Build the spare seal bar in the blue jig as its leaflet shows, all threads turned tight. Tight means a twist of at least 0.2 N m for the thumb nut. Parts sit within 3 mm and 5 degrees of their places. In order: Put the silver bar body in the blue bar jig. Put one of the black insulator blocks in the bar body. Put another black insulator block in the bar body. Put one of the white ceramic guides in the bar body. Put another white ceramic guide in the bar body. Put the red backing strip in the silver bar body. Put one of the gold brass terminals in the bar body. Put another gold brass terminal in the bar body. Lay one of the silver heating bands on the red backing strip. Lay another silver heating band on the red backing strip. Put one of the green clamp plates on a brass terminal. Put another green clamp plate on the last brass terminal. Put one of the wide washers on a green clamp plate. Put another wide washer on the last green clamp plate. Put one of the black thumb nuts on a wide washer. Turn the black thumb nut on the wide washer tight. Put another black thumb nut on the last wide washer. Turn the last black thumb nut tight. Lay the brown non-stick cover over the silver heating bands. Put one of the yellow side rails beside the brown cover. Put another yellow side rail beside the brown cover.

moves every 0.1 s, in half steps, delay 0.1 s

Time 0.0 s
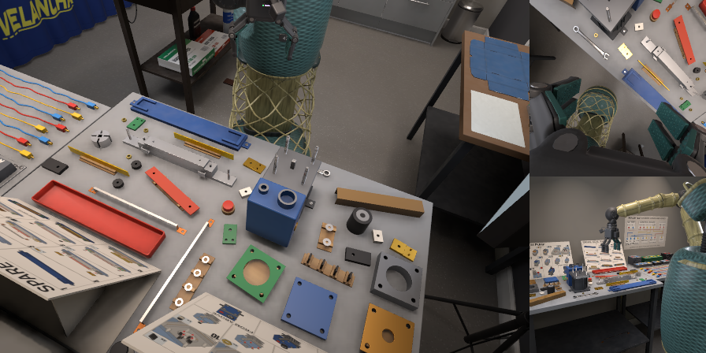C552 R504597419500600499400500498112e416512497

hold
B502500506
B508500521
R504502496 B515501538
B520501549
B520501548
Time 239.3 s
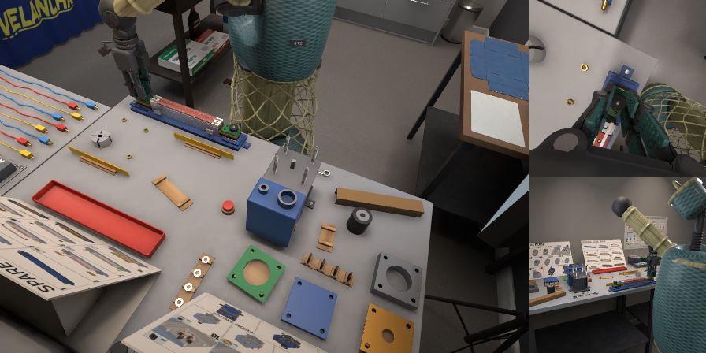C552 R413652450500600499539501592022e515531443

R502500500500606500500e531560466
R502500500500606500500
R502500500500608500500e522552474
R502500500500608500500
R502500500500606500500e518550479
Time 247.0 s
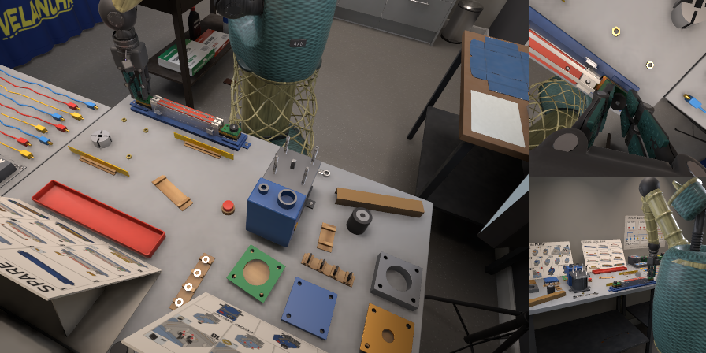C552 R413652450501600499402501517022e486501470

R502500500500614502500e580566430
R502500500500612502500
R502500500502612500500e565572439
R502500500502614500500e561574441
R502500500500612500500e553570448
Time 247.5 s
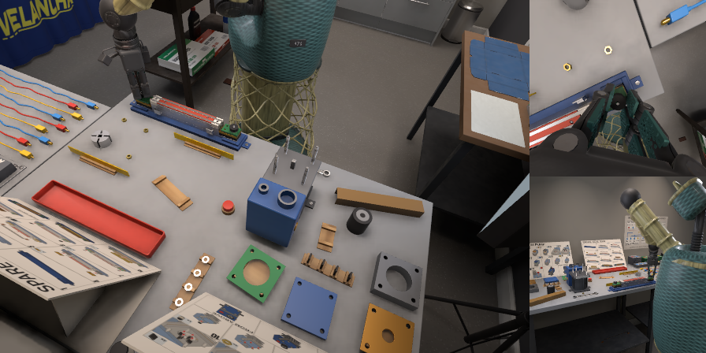C552 R413652450500600499469501595022e506518452

R502500500500610500500
R502500500500608500500e540564459
R502500500500608500500
R502500500502608500500e531558466
R502500500500608500500e527558470
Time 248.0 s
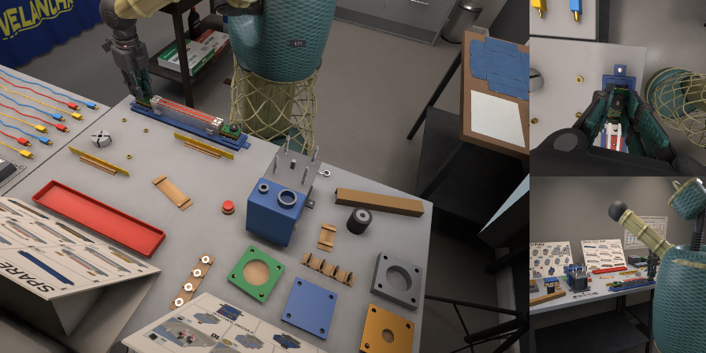C552 R413652450500600499567501574022e517535440

R502500500500608500500
R502500500500606500500e520552476
R502500500500604500500e520552476
R502500500500604500500e516548479
R502500500500604500500e514546481
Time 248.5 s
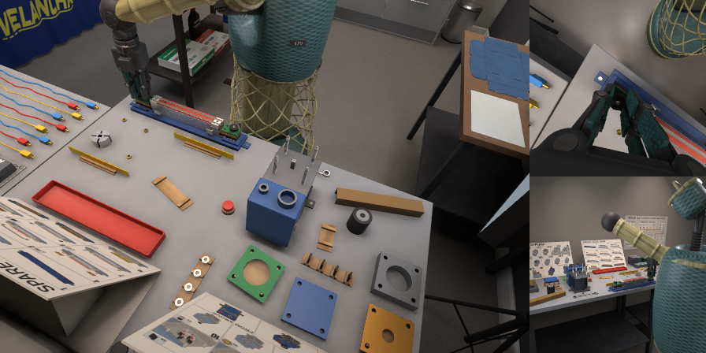C552 R413652450500600500598500483022e524550433

R502500500500604500500e511544483
R502500500500600500500e509540485
R502500500500580500500
R502500500500556500500e505520492
R502500500498534500500
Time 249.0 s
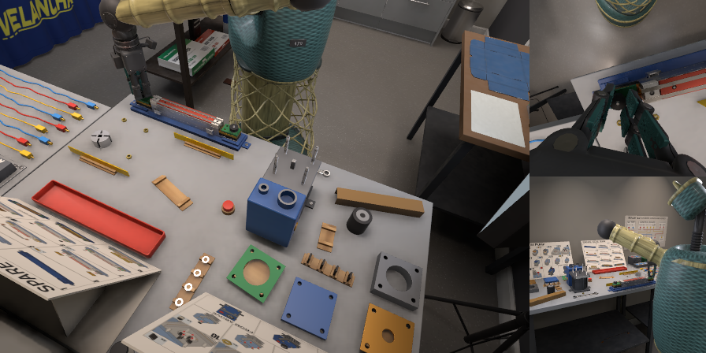C552 R413652450500600500551500414022e527560429

R502500500498520500500
R502500500500516500500
R502500500500516500500
R502500500500516500500e500508498
R500500500500494500500
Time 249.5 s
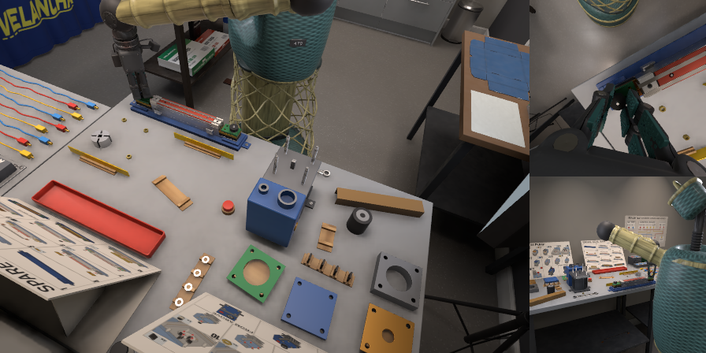C552 R413652450500600500534500406022e527563428

hold
hold
hold
hold
R502498500500508500500
R502498500500516498500
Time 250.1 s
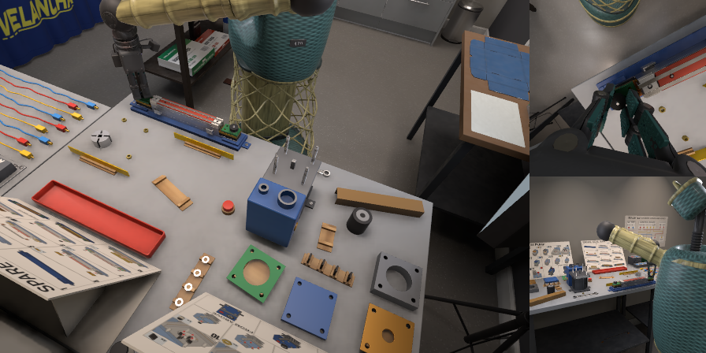C552 R413652450499600500536500407022e527563428

R502498500500520498500
R500498500500518500500
R502498500500512500500
hold
hold
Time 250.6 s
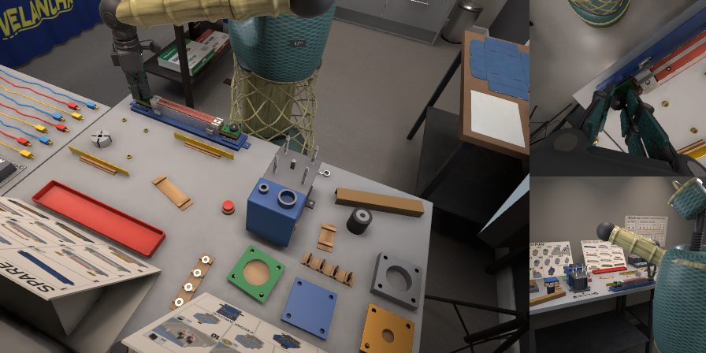C552 R413652450500600500524500403021e527563428

R502500500500500500500
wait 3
R502500500500500500513
hold
hold
R500498502
hold
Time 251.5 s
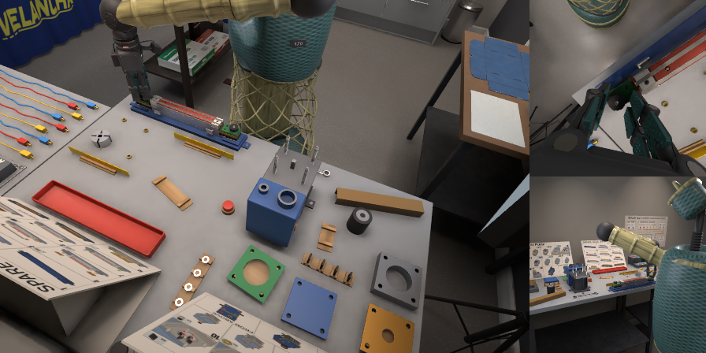C552 R413653450500600500523500403035e528564428

R500488502
R500476500
R500480500e497468514
Re490450519
R500498502e484438525
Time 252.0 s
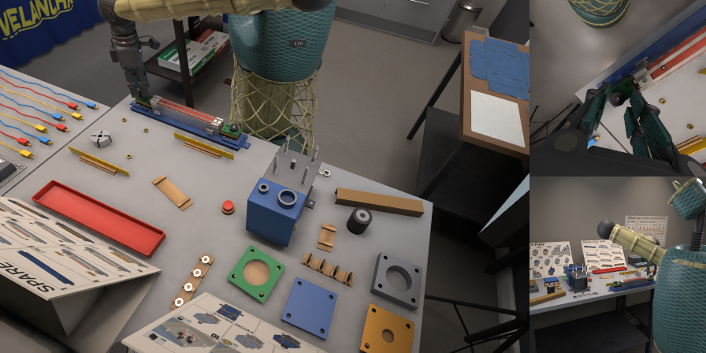C552 R413649450500600500523500403035e528559430

R502498502500502500500e482436529
Re479436530
R500498500500500500500e477438530
R500498500e475440532
Re475442532
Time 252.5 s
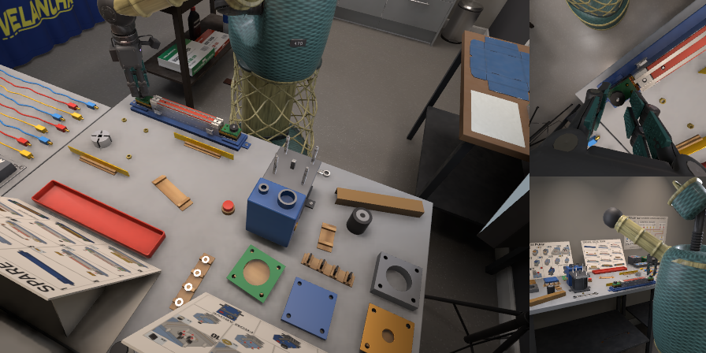C552 R413649450500600500523500403035e522542437

Re473444532
Re471444534
Re469446536
Re469448536
Re467452535
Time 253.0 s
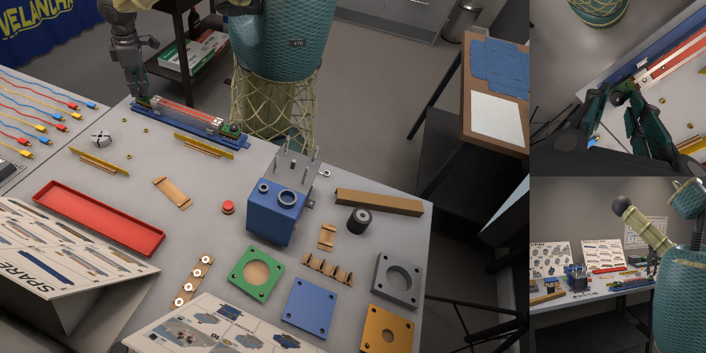C552 R413649450500600500523500403035e515527446

Re467454537
Re465454537
Re463456537
Re463458537
Re463462537
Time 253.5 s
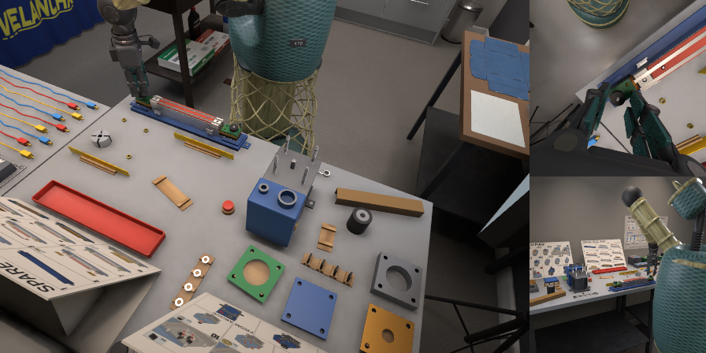C552 R413649450500600500523500403035e505514456

Re463464537
R502484496500498500523
R507448483500496500500
R519416463500488500500e576498528
R537406445500472500500
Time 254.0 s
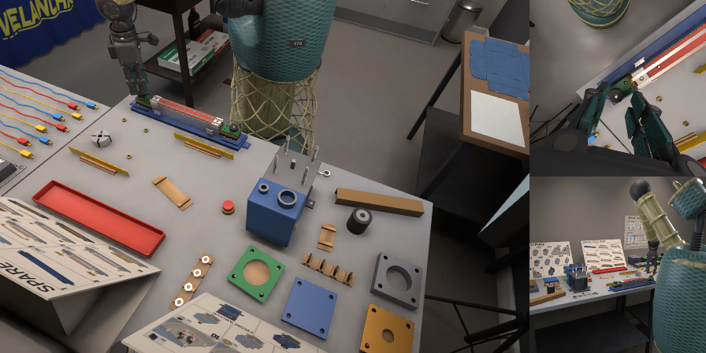C552 R413644449500600500524500403047e503507465

R552414430500456500500e559480559
R565430419500446500500e524460578
R575440416500440498500e503456581
R583450417500434498500e496464570
R591458415500428498500e499474554
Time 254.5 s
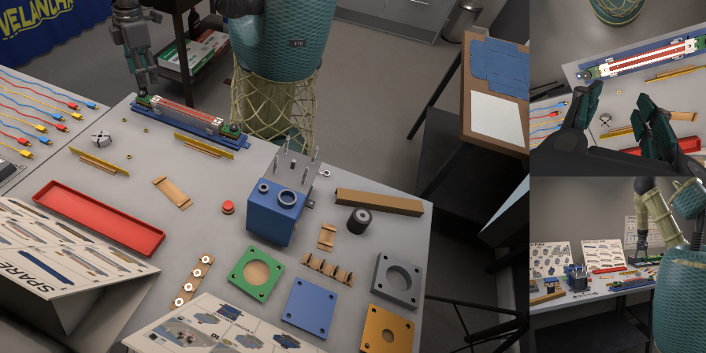C552 R428623430499600500561501421058e516500481

R597466418500422498500e501480540
R601472422498418498500
R605476427498416498500
R608478431500416496500
R612482435500414496500
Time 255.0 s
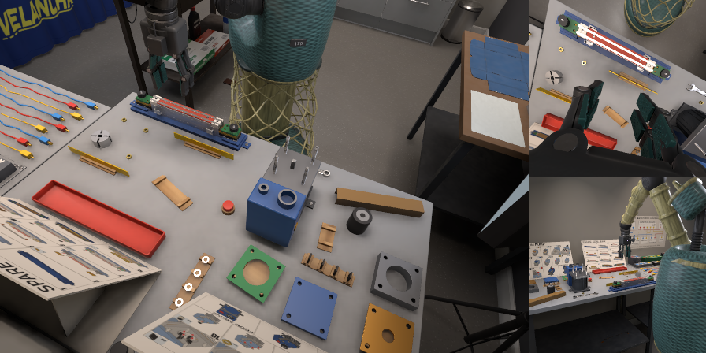C552 R454614408499600500598501483058e517496492

R614488437500414498500e473488510
R617490442500416498500e472492502
R619490446498418496500e476496494
R621494450498420496500e481500488
R622498454500424498500e484504481
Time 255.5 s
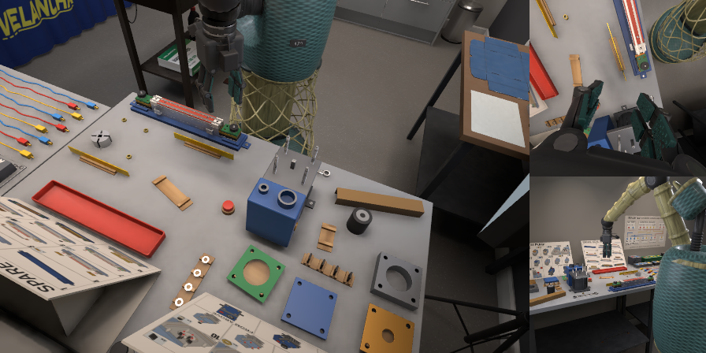C552 R482610393499600501586501551058e513494493

R622502456500430498500e490508473
R624504458500436496500
R626508462500442496500
R627512467500452498500
R627516471500464498500
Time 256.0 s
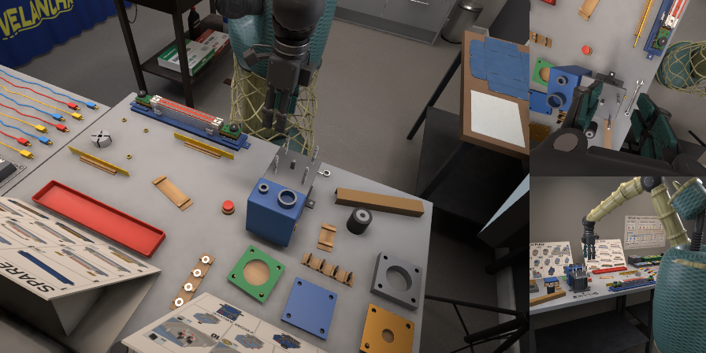C552 R518610380499600500531500595058e513497486

R627522475500476498500e515526459
R626528477e508528453
R622532476e512534451
R622540480e515540445
R622548482e521544446
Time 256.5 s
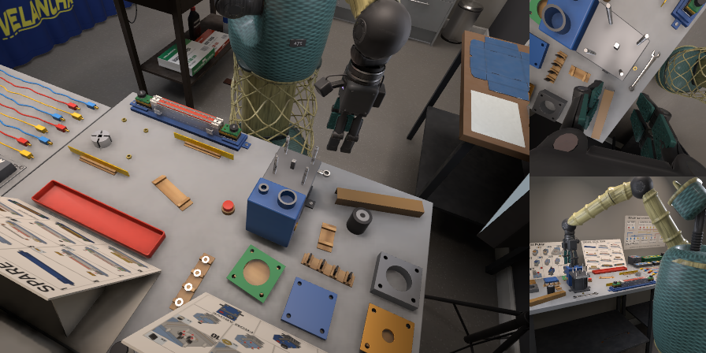C552 R552616373499600501513500599058e520505475

R616556484e523550442
R612566483e533558443
R606576485e531564440
R600584486e525570436
R586590485e523574438
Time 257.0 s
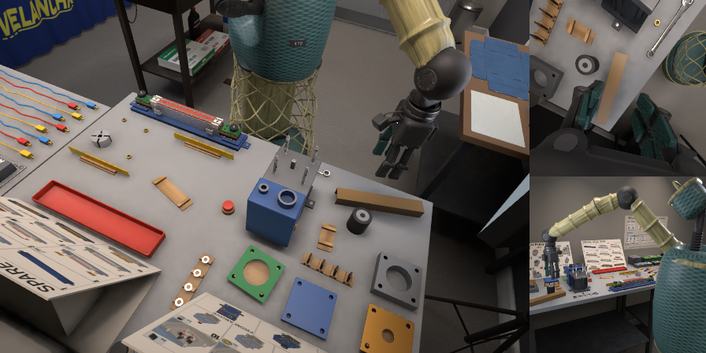C552 R583631368499600501513500599058e528520459

R567590486e530572450
R549576488e519560459
R533554493e501544464
R512526495e492520479
hold
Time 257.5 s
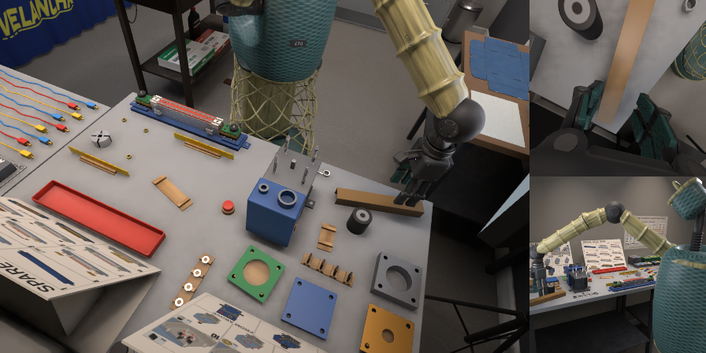C552 R600652364499600501513499599058e533537446

hold
R502500502
hold
hold
R498502500
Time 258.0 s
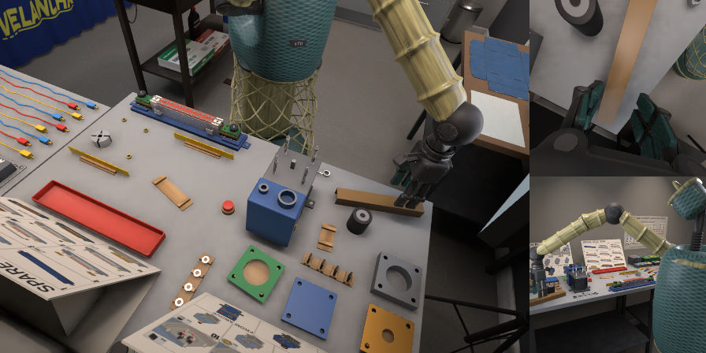C552 R600653364500600500513500599058e533538446

hold
hold
hold
hold
R499518494
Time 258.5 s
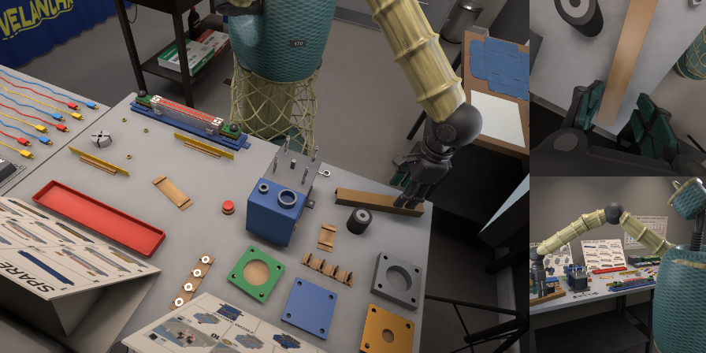C552 R600653364500600500513500599058e533538445

R497536490
R497542492
R500532496
R502518502498502500500
hold
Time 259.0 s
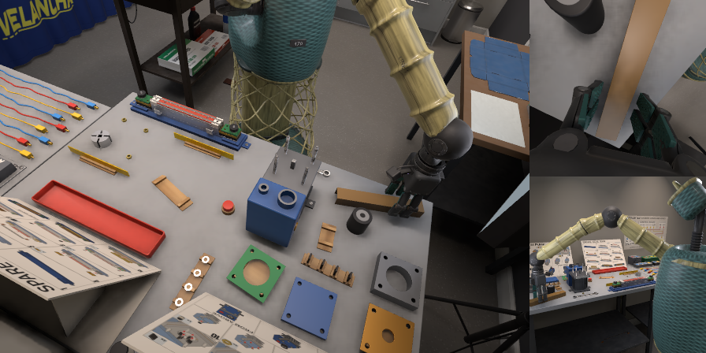C552 R599661362500600501513499599058e534543443

hold
R498498500500500500460
R498498500500500500460
R500498500500500500460
R502500500500500500463
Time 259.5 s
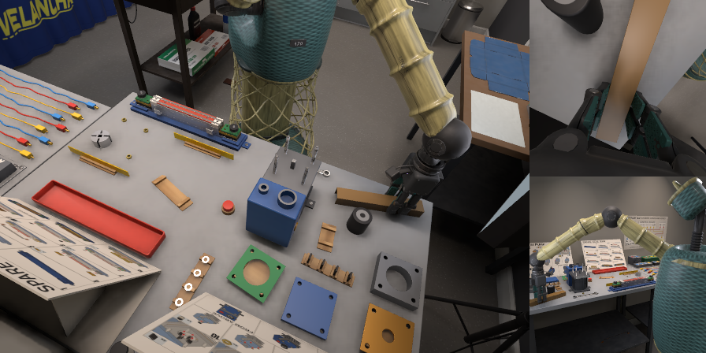C552 R599661363500600500514500599036e534543443

hold
R500500500
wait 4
R495466510
R486432521500504500500e478448526
R465410539500512500500
